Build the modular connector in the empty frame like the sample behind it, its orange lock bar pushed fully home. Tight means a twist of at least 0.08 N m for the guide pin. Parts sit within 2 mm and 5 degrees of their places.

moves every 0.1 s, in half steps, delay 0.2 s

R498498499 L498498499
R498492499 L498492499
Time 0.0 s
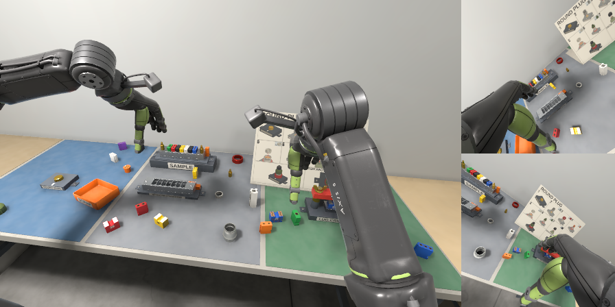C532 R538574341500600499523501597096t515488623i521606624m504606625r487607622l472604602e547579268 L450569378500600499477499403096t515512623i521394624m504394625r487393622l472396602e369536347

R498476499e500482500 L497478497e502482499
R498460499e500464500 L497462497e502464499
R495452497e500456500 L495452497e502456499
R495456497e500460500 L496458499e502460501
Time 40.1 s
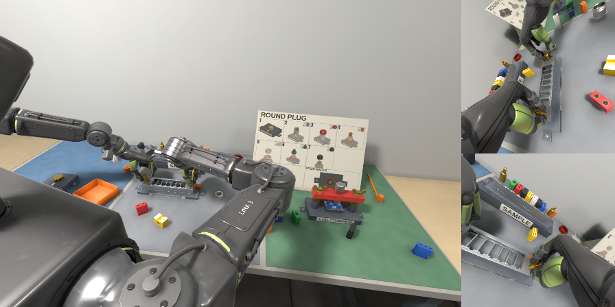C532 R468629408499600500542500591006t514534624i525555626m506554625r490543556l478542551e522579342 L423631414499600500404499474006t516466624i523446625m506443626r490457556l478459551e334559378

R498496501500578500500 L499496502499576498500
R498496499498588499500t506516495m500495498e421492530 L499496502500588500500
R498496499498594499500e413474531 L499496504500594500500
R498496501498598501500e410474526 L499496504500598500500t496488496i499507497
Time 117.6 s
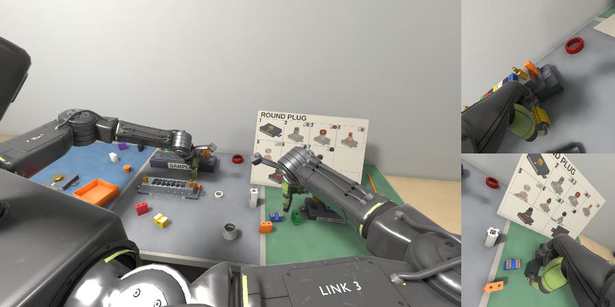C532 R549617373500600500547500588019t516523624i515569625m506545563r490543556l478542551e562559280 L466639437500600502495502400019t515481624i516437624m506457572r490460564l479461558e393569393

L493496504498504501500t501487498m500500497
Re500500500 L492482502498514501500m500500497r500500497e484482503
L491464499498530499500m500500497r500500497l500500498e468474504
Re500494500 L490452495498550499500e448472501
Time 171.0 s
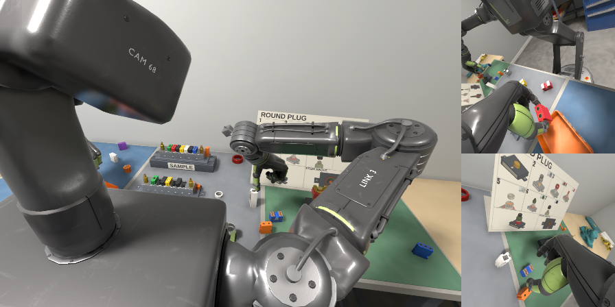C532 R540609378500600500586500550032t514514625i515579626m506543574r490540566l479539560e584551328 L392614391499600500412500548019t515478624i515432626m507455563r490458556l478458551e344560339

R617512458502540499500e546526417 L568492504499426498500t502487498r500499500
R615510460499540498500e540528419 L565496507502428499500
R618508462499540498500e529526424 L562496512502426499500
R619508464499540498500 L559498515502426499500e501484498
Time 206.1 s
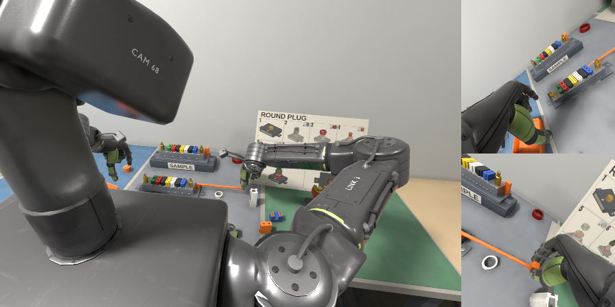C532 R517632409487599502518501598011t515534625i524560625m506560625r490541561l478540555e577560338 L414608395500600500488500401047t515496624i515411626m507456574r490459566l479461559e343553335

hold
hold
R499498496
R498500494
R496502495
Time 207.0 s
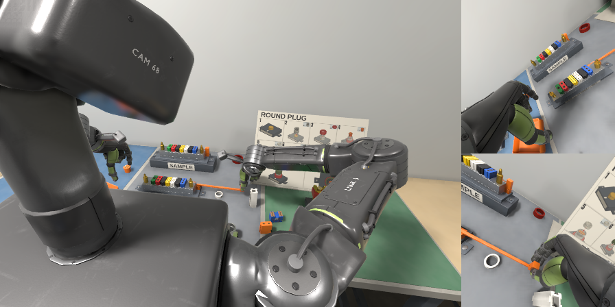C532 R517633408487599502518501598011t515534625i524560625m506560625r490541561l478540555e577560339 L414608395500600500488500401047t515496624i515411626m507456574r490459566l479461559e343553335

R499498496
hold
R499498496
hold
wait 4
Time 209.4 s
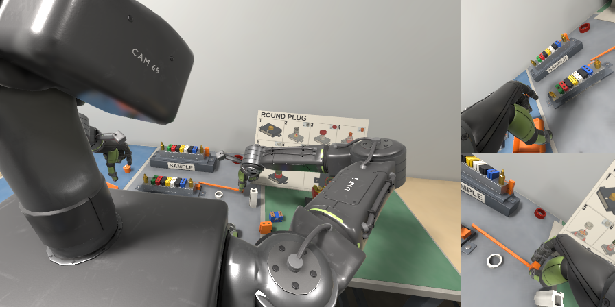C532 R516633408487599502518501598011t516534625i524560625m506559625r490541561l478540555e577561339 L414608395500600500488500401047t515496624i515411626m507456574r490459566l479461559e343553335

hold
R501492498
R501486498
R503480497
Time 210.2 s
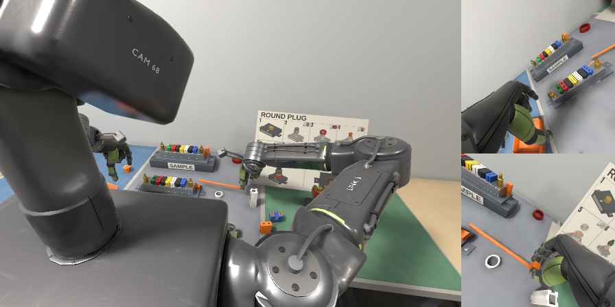C532 R517629407487599502518501598011t516534624i524560625m506559625r490541561l478540555e577557338 L414608395500600500488500401047t515496624i515411626m507456574r490459566l479461559e343553335

hold
R499498498
hold
R499498498500498500500
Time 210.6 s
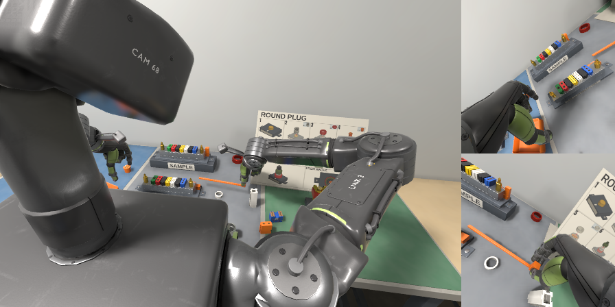C532 R517627407487599502518501598011t515534625i524560625m506559626r490541561l478540555e577557337 L414608395500600500488500401047t515496624i515411626m507456574r490459566l479461559e343553335

R500498500502490499500
R501498502502484499500
R501498502502484499500
R501500502500488500500
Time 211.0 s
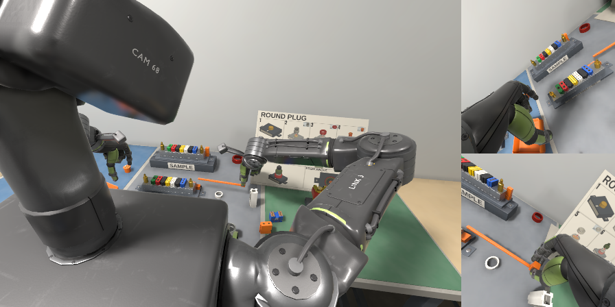C532 R517627408487599502513500599011t515534625i524560625m506560626r490541561l478540555e578557337 L414608395500600500488500401047t515496624i515411626m507456574r490459566l479461559e343553335

R502508499500494500500
R501518498
R499518498
R499514498
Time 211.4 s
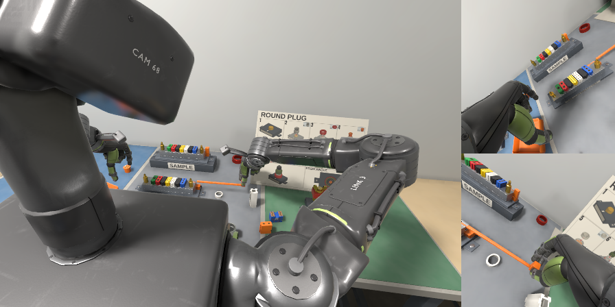C532 R517628408487599501505500600011t515534625i524560625m506560626r490541561l478540555e578558337 L414608395500600500488500401047t515496624i515411626m507456574r490459566l479461559e343553335

R501512498
R501508498
hold
hold
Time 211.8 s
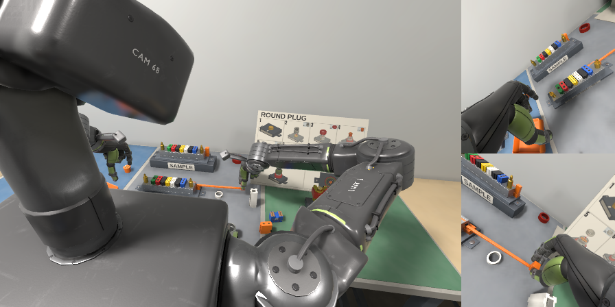C532 R517632408487599501505500600011t515534625i524560625m506560626r490541561l478540555e578560337 L414608395500600500488500401047t515496624i515411626m507456574r490459566l479461559e343553335

hold
R500498500
R498498501
R496498501
R496498501
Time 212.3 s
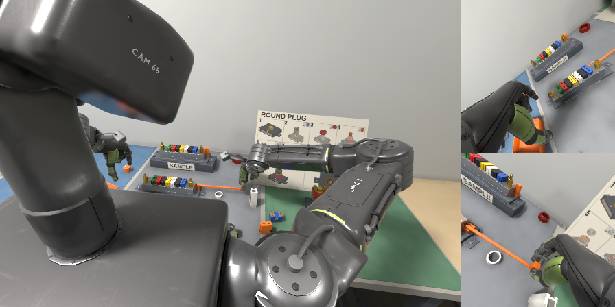C532 R516632409487599501505500600011t515534625i524560625m506560626r490541561l478540555e578560338 L414608395500600500488500401047t515496624i515411626m507456574r490459566l479461559e343553335

hold
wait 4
R499498498
R498498499
R494498500
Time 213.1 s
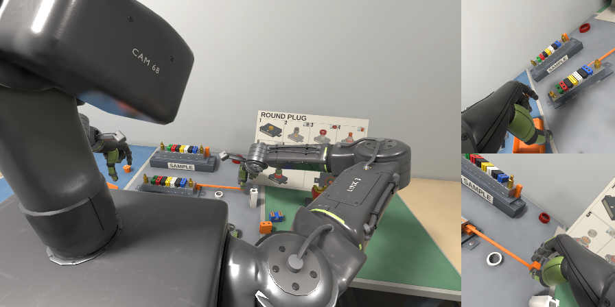C532 R516632409487599501505500600011t515534625i524560625m506560626r490541561l478540555e577560338 L414608395500600500488500401047t515496624i515411626m507456574r490459566l479461559e343553335

R491498499
hold
hold
hold
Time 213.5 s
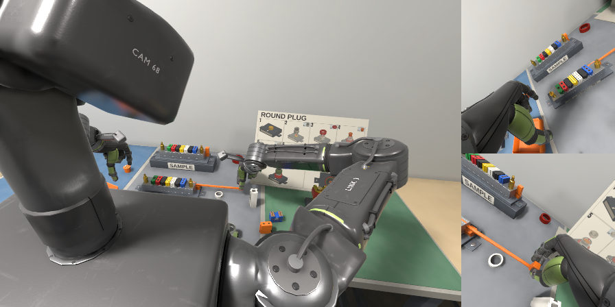C532 R514632409487599501505500600011t515534625i524560625m506560626r490541561l478540555e577560339 L414608395500600500488500401047t515496624i515411626m507456574r490459566l479461559e343553335

R491498499t501505499m500497499
R481498500e487494512
R472500498e479492519
R468498499e481500519
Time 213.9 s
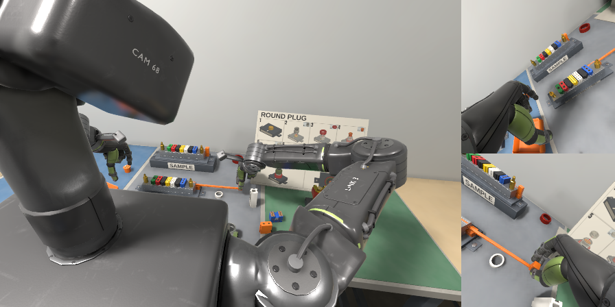C532 R512632409487599501505500600011t515534625i524560625m506559626r490541561l478540555e575560340 L414608395500600500488500401047t515496624i515411626m507456574r490459566l479461559e343553335

R470498499e484502515
R480498498
R491498499
hold
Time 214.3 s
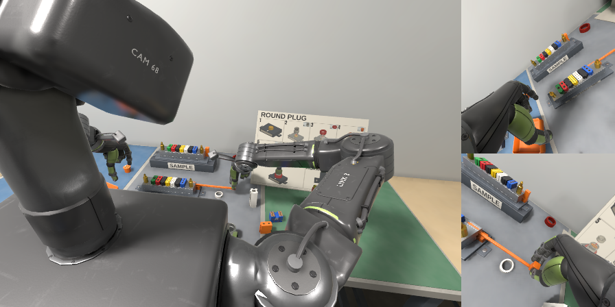C532 R506633410487599501506500600011t515534625i524560625m506559626r490541561l478540555e571560344 L414608395500600500488500401047t515496624i515411626m507456574r490459566l479461559e343553335

hold
hold
Rt500503500i500498500m500499500
Rt499500500i500499500m500499500
Rt500498500i500502500m500502500
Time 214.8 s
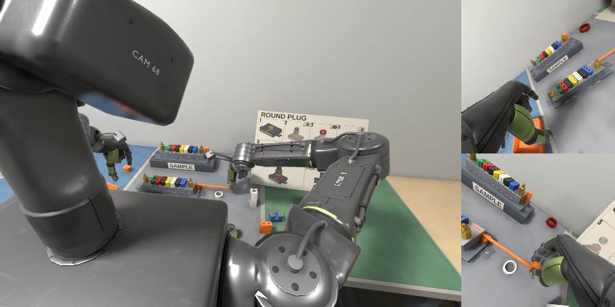C532 R506632410487599501505500600011t515534625i524560625m506559626r490541561l478540555e571560344 L414608395500600500488500401047t515496624i515411626m507456574r490459566l479461559e343553335

Rt500496500i500505500m500504500
Rt500492499i500509499m500508499r500500501l500500501
Rt500494499i500505500r500500502l501499502
Rm500504500r500499503l501499503
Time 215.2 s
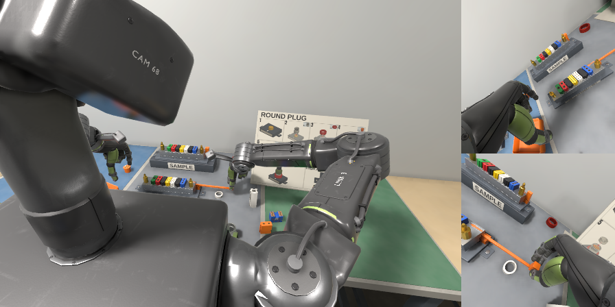C532 R506632410487599501505500600020t515530625i524565625m506563626r490541561l478540555e571560344 L414608395500600500488500401047t515496624i515411626m507456574r490459566l479461559e343553335

Rm500501500r500499503l501499503
R510500499496500501500t500501500r500500502l500500502
R525500501489498504500r500500502
R538500501485498507500l500500501
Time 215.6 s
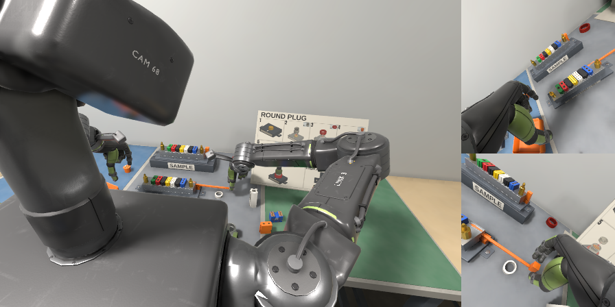C532 R506632410487599501505500600026t515526624i524567625m506567625r490540564l479539558e571560344 L414608395500600500488500401047t515496624i515411626m507456574r490459566l479461559e343553335

R539500498483498507500
R531502491479500506500
R514504483473498508500
R498502480476498510500
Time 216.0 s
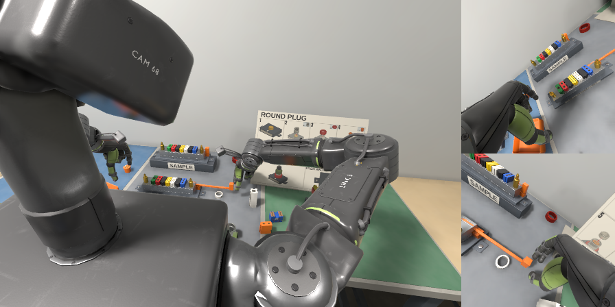C532 R513633409483598489504512599025t515527624i524567625m506567625r490540566l478539560e575559341 L414608395500600500488500401047t515496624i515411626m507456574r490459566l479461559e343553335

R490502480
R483500486496500501500e488492510
R475500495e482492516
R463498503
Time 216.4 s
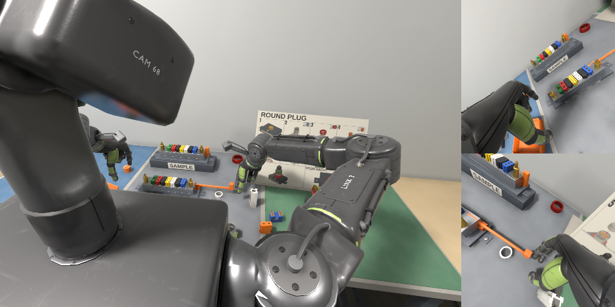C532 R512634405478594475502526597025t515527624i524567625m506567625r490540566l478539560e574559341 L414608395500600500488500401047t515496624i515411626m507456574r490459566l479461559e343553335

R451498505
R441498506
R435498505
R435498505
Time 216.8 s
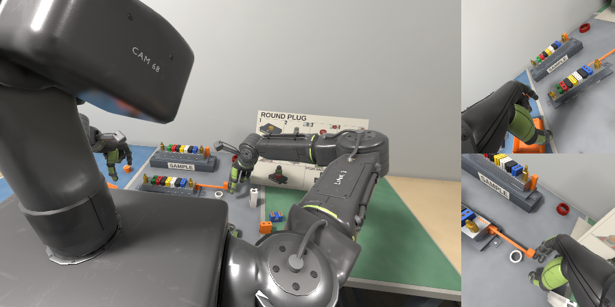C532 R502634406478594475502526597025t515527624i524567625m506567625r490540566l478539560e567559347 L414608395500600500488500401047t515496624i515411626m507456574r490459566l479461559e343553335

R440498504e453496529
R449498503
R459496502
R475496501
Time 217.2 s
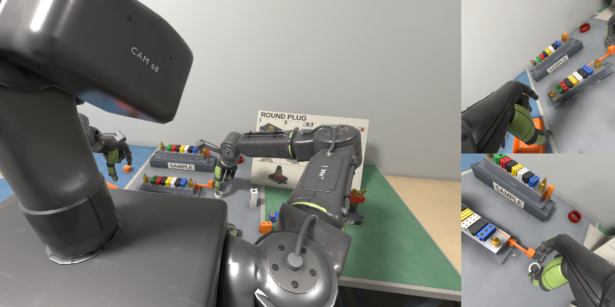C532 R489634408478594475502526597025t515527624i524567625m506567625r490540566l478539560e557558353 L414608395500600500488500401047t515496624i515411626m507456574r490459566l479461559e343553335

R494498500
R506498498
hold
hold
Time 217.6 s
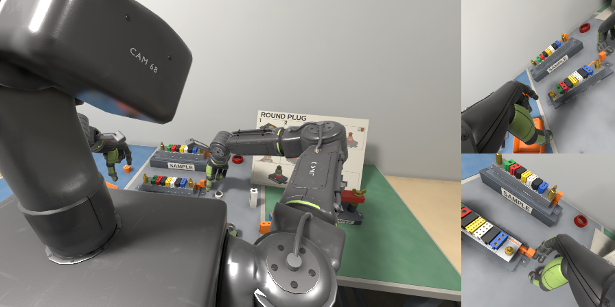C532 R485634409478594475502526597025t515527624i524567625m506567625r490540566l478539560e555559354 L414608395500600500488500401047t515496624i515411626m507456574r490459566l479461559e343553335

hold
R491496499
R483494499
R479494500
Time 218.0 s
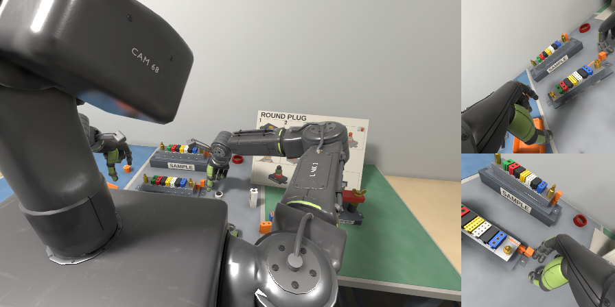C532 R485634409478594475502526597025t515527624i524567625m506567625r490540566l478539560e555559355 L414608395500600500488500401047t515496624i515411626m507456574r490459566l479461559e343553335

R479494500
R483494499
R489496499
hold
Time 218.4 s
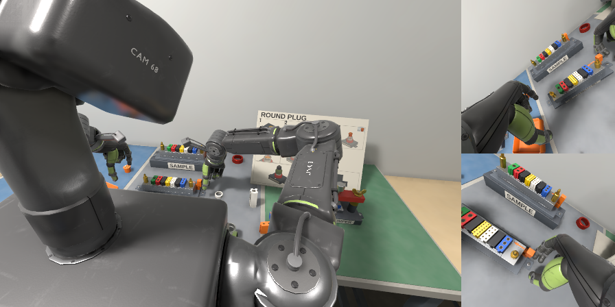C532 R480633409478594475502526597025t515527624i524567625m506567625r490540566l478539560e551559356 L414608395500600500488500401047t515496624i515411626m507456574r490459566l479461559e343553335

hold
hold
hold
R505496496t500488500i500514500m500512500
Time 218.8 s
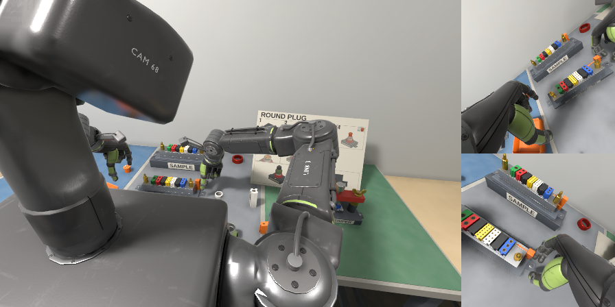C532 R479633409478594475502526597025t515527624i524567625m506567625r490540566l478539560e551559356 L414608395500600500488500401047t515496624i515411626m507456574r490459566l479461559e343553335

R513492496t500477500i500523500m500522500
R513474496i500526499
R515454493i500512499e510470491
R538438486i500502500
R564432476
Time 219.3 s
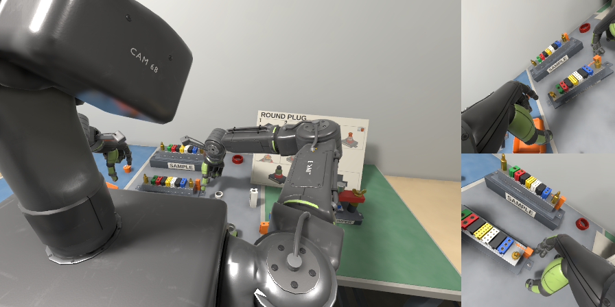C532 R482628409478594475502526597070t515506624i524592625m506588625r490540566l478539560e553555355 L414608395500600500488500401047t515496624i515411626m507456574r490459566l479461559e343553335

R582434468
R587440465
R580452469
R567464473499500498500e547486454
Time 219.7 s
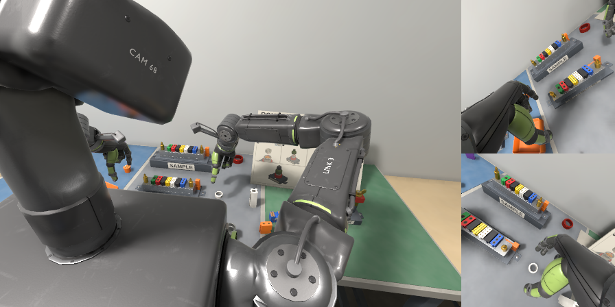C532 R495615404478594476502525597070t515504624i524590626m506589625r490540566l478539560e568549344 L414608395500600500488500401047t515496624i515411626m507456574r490459566l479461559e343553335

R548476479e531488465
R535482485
R520492492
hold
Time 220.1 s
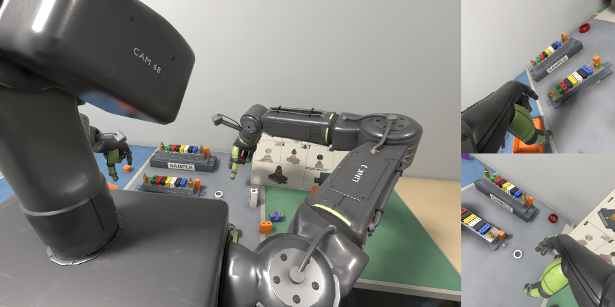C532 R508608398478595476503525597070t515504624i524590626m506589625r490540566l478539560e576547336 L414608395500600500488500401047t515496624i515411626m507456574r490459566l479461559e343553335

hold
R499498498
hold
hold
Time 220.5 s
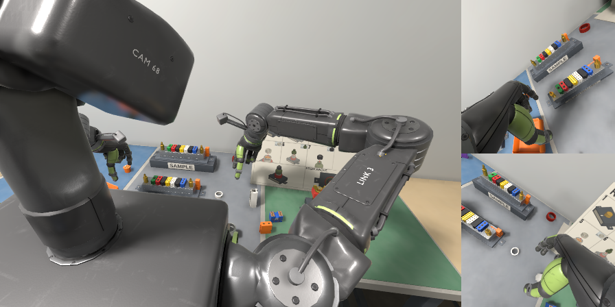C532 R510608398478594475502526597070t515504624i524590626m506589625r490540566l478539560e577547335 L414608395500600500488500401047t515496624i515411626m507456574r490459566l479461559e343553335

hold
hold
hold
hold
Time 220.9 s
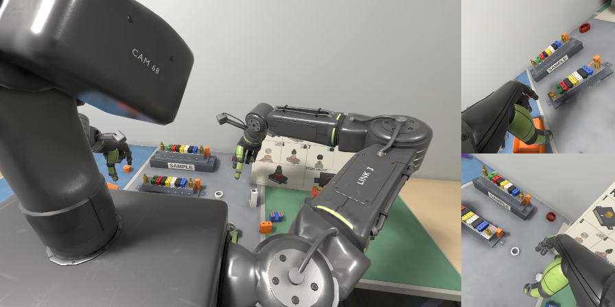C532 R510608398478594475502526597070t515504624i524590626m506589625r490540566l478539560e577547335 L414608395500600500488500401047t515496624i515411626m507456574r490459566l479461559e343553335

hold
hold
hold
hold
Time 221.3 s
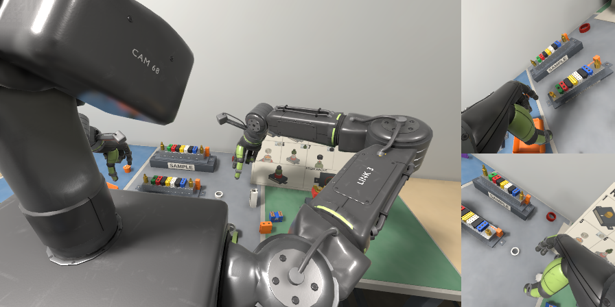C532 R510608398478594475502526597070t515504624i524590626m506589625r490540566l478539560e577547335 L414608395500600500488500401047t515496624i515411626m507456574r490459566l479461559e343553335

done
